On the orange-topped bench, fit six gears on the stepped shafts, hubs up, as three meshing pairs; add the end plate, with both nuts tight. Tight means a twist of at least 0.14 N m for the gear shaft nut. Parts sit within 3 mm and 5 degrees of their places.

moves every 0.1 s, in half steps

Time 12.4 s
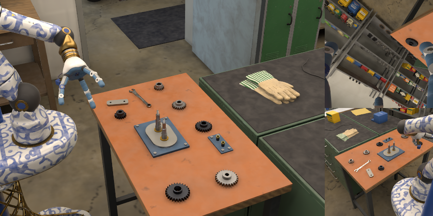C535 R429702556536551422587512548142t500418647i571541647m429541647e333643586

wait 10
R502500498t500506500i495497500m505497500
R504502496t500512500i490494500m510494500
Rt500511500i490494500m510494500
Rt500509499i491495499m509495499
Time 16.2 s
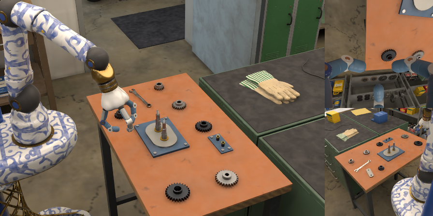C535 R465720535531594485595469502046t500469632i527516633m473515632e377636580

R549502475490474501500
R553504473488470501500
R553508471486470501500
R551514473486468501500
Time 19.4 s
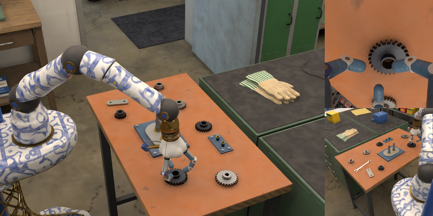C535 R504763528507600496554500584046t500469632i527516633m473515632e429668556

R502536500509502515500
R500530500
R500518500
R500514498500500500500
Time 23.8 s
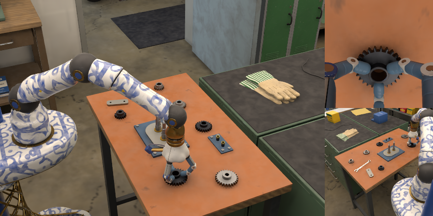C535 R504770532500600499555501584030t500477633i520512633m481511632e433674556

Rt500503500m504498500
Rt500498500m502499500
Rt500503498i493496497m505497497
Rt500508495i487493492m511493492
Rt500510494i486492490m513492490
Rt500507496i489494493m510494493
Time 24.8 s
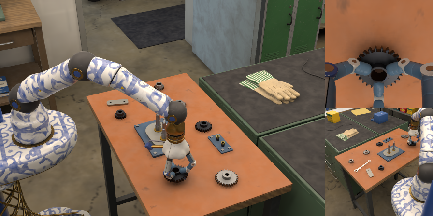C535 R504764532500600499555501584026t500478632i518511632m483509632e432672556

R498402502500502500500t500508495i488493492m512494492
R495392512t500509494i486492491m514493491
R494398525502502500500t500510494i485491490m515493490
R487420555502502500500
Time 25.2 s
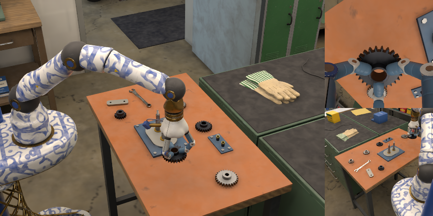C535 R503743535501600500556500583025t500479632i518511632m483509632e427665559

R480446582500502500500
R476472600500502502500
R476488606
R476496606502502500500
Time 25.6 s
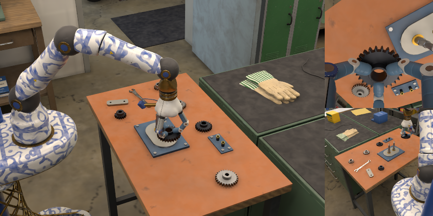C535 R498739556500600499557500582025t500479632i518511632m483509632e421655568

R473496608
R474496606502502500500
R474498606500502502500
R474498606500502502500
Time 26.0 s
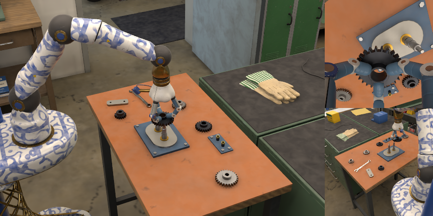C535 R492739578501600499558500581025t500479632i518511632m483509632e415650577

R474496602
R479496588502502500500
R485498569
R490498539
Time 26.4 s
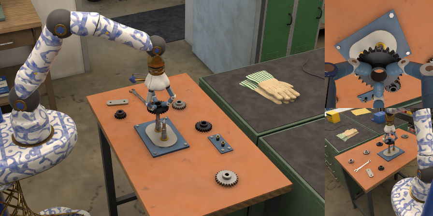C535 R488739595500600499559500580025t500479632i518511632m483509632e412648584

hold
hold
hold
R500512498500496502500
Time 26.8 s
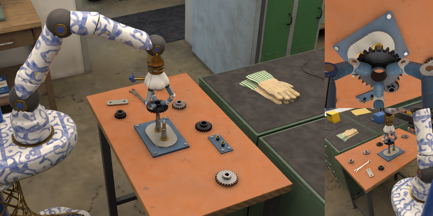C535 R488739596500600500559500581025t500479632i518511632m483509632e412647584

R502528496498494504500
R502540496498494502500
R500544498
R498546498500500500500
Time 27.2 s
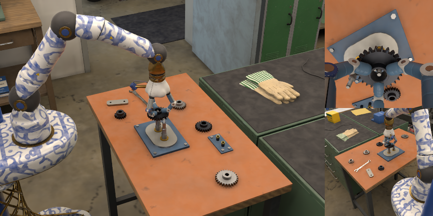C535 R488748595499600499556502583025t500479632i518511632m483509632e416650584

R500546500
R500542500
R498534500
R500518500
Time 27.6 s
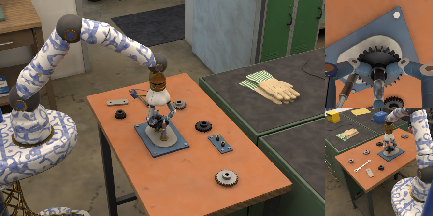C535 R488757595499600499557502582025t500479632i518511632m483509632e419653584

Ri486491490m515494491
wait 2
R498496500
hold
R498500500
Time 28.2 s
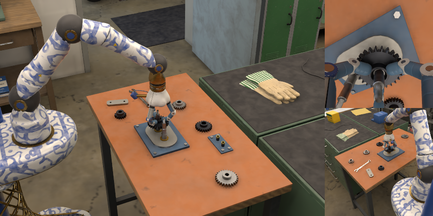C535 R488757595499600499557502582025t500479632i518511632m483510632e420653584

R498506500
R498508500
R500508500
R500508500
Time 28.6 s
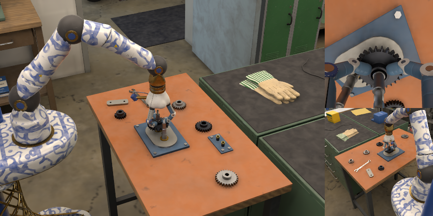C535 R488760595499600499557502582025t500479632i518511632m483510632e420653584

R500510500
R500508500
R500508500
R500508500
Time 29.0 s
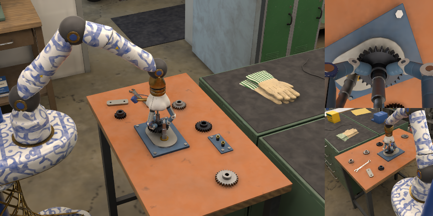C535 R488762595499600499557502582025t500479632i518511632m483510632e422654584

R500508500
R500508498
R500508498
hold
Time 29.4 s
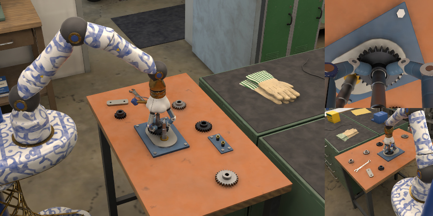C535 R488764595499600499557502582026t500479632i519511632m483510632e423655584

hold
R498500500t500508495i489493492m512496493
Rt500503499i496497498m504498498
R500498500t500499500i500500501m499500500
R500498500t500498500i501501500m499500500
Rt500498500i501501500m499501500
R500494500t500498499i502501499m498501499
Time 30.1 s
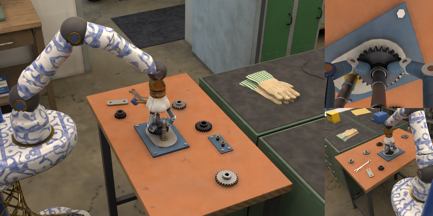C535 R488764595499600499557502582030t500476632i520512633m481511632e422655585

R500466500t500495500i505502500m494504500
R498436500t500493500i507504499m492505500
R498410500i505503500m493504501
R500400504500498500500
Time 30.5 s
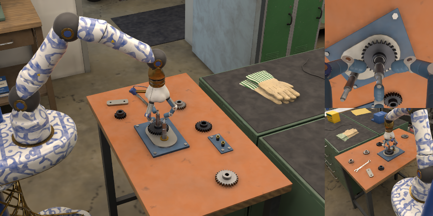C535 R488749595499600499557501582045t500469632i526515632m474515632e417651584

R497416528502488496500
R495444556507476491500t500500501
R494472586509470487500
R492492602509470487500
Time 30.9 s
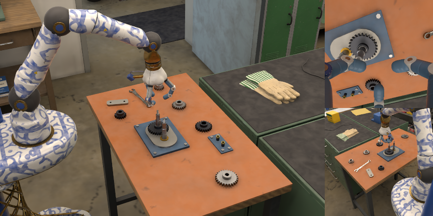C535 R487739609506600504542494591046t500469633i527515632m473516633e410646586

R491500610509470487500
R491500610508470485500
R489500609508470483500
R491500612508468483500
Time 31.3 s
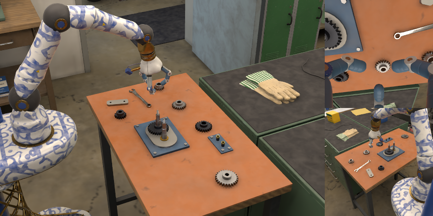C535 R486739632516598512520485597046t500469633i527516632m473516633e409646591

R491498612508468483500
R491500610506470480500
R491506610506470480500
R492514606504470480500
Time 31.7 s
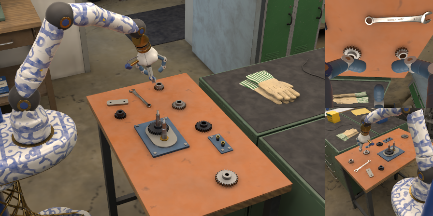C535 R484740656525595520495481598046t500469633i527516632m473516633e409647597

R492530600504470478500
R491544590504470476500
R493556572502474478500
R495556552502478482500
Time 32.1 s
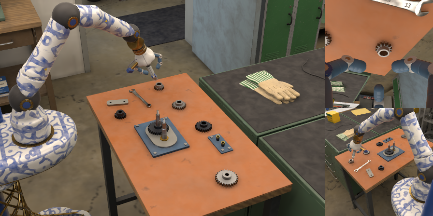C535 R483750674534590527472482594046t500469633i527516632m473516633e412651606

R497536528501488490500
R499514506500496496500
R500502498
hold
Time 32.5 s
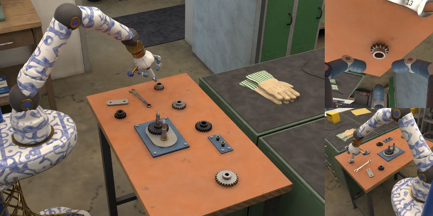C535 R483753676536589528468483593046t500469633i527516632m473516633e413652608

hold
hold
R510508505493500507500
R519518512486500517500
R524526518482500524500
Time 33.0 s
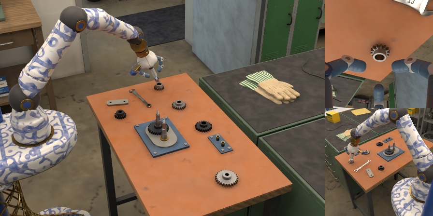C535 R485755677529593522469487594046t500469633i527516632m473516633e417656610

R526530521479500528500
R522534518477500528500
R519538514477502528500
R511536507479502526500
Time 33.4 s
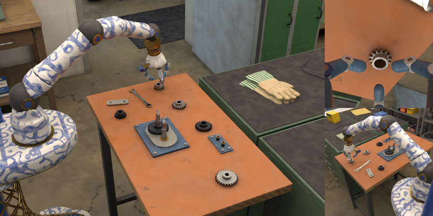C535 R489763680508599507472496596046t500469633i527516632m473516633e429672619

R506534505482500520500
R502532500489500511500
R500528500495500506500
R500516500
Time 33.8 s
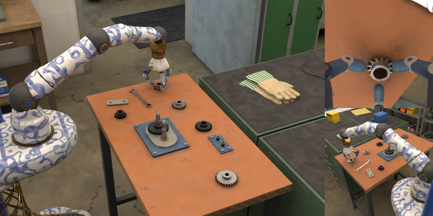C535 R489769680499600500472500596046t500469633i527516632m473516633e433684625

hold
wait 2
Rt500501500i498499500m502498500
Rt500503500i496498500m504497500
Rm504497500
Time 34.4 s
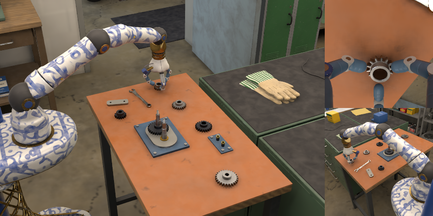C535 R489769680500600500472500596043t500470633i525515632m475514633e433685625

Rt500506500i496498500m505498500
Rt500505500i496497500m505498500
Rt500505500i496497500m505498500
Rt500503500i501500500m504497500
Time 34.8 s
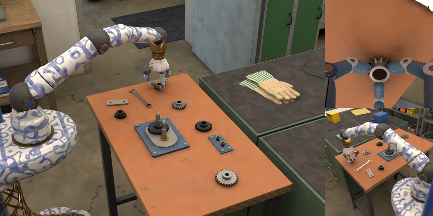C535 R489769681500600500472500596031t500476633i521512633m480512633e433685625

Rt500503500i501501500m504497500
Rt500498500m504497500
Rt500500499i497498499m502499499
Rt500503497i493496497m505497496
Rt500506496i491494495m507496494
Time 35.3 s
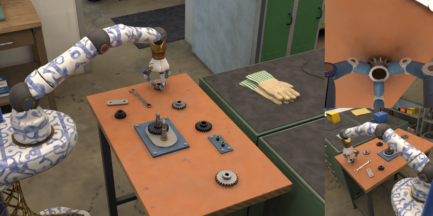C535 R489770681500600500472500596027t500477632i520512632m484509632e433685625

Ri492495496
Rt500505498i493496496
R500496498
R500478498m506497497
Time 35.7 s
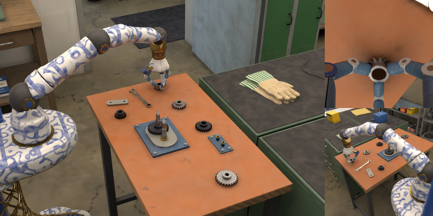C535 R489769680500600500472500596026t500478632i520511632m484509631e433685625

R498456500
R498430500500498500500
R498410498t500505497i492496496m507496496
R501396490500498500500t500506497i491495495m508495495
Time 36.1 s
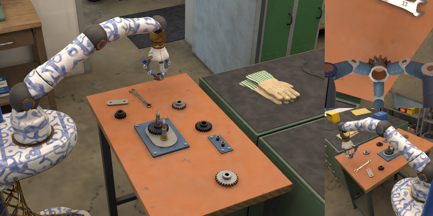C535 R489753680500600500471500596026t500478632i519511632m484509632e431680624

R500400476500496500500t500507496i490494494m509495494
R501420446500496500500
R504446418500496500500i490494494m510495494
R506472400t500507496
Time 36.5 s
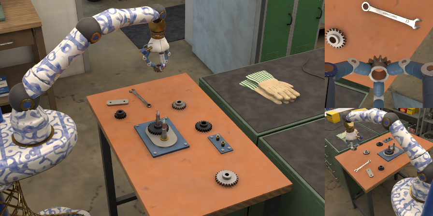C535 R489739667501600500468500595026t500478632i519511632m484509632e428669616

R506490394500496502500
R506498392
R507498390498498500500
R504498392498498500500
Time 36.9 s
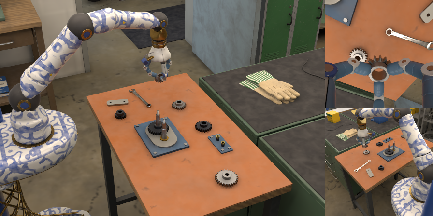C535 R491738645501600501466500594026t500478632i519511632m484509632e424659602

R504498392498496502500
R506498392
R506498392500498500500
R506498392500496500500
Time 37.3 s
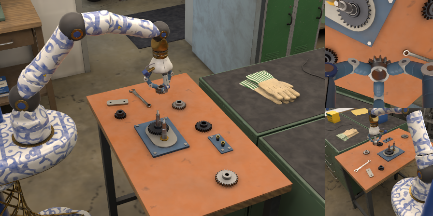C535 R492738622501600501464499593026t500478632i519511632m484509632e420654590

R504498392e489490449
R506500392498498500500
R506500392498498500500
R506498394
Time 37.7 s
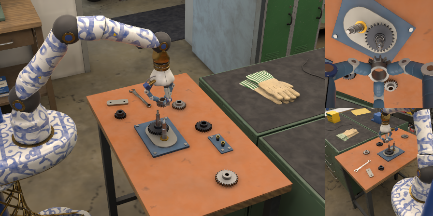C535 R493738599501600501462500593026t500478632i519511632m484509632e418651580

R506498396500496502500
R505498410i489495493m509494494
R503500430498498500500
R502500460
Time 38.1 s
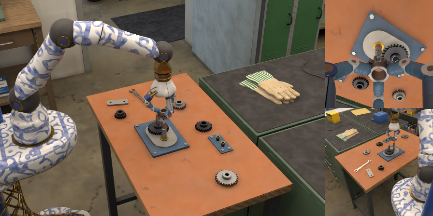C535 R494738582500600500461500592026t500478632i519512631m484509632e417651573

hold
hold
hold
R499512506
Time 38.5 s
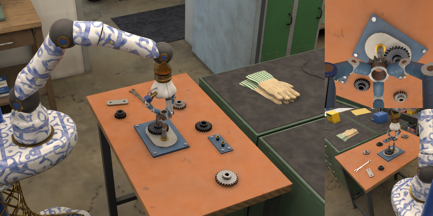C535 R494739581500600500461500592026t500478632i519512631m484509632e417652573

R499528508500498502500
R499542506
R500546502
R500550502
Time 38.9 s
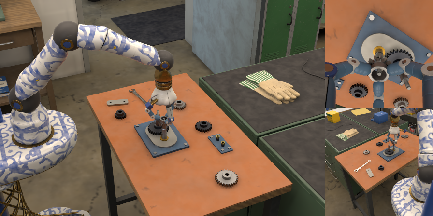C535 R494748582499600500460500592026t500478632i519512631m484509632e419654573

R500548502
R500544500
R500536498
R500522500
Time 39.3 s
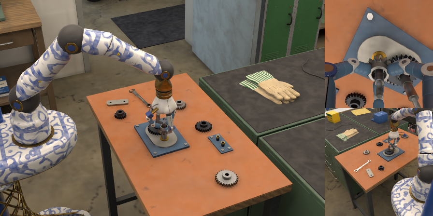C535 R494757582499600500460500592026t500478632i519512631m484509632e423656572

hold
hold
Ri490494493m509495495
hold
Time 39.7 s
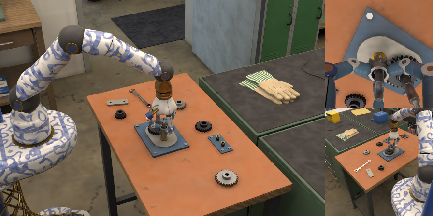C535 R494757582499600500460500592026t500478632i519512631m484509632e423657572

R500502498
R500506498
R500510498
R498510500
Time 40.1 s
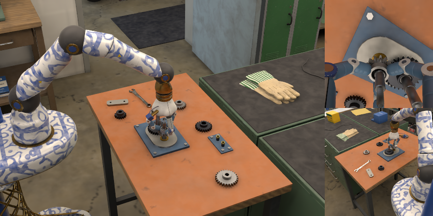C535 R494759582499600500460500592026t500478632i519512631m484509632e423657572

R498512500
R500512498
R500510498
R500510500498500500500
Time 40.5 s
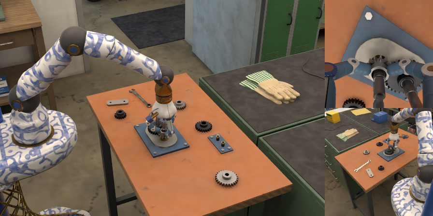C535 R494761582499600500460500592026t500478632i519512631m484509632e424658572

R500512500
R500512498
R500510498
R500508500
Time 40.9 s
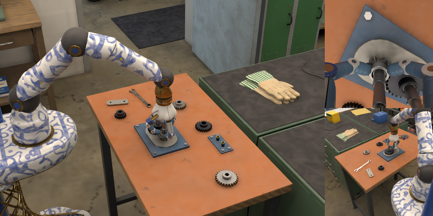C535 R494764582499600499460501592026t500478631i519512631m484509632e425659572

R500506500
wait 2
Rt500503498i495496497m505497497
R500500498t500500501i499500500m501500500
R500498498t500499500i501500500m499500500
Rt500498500i501501500m499501500
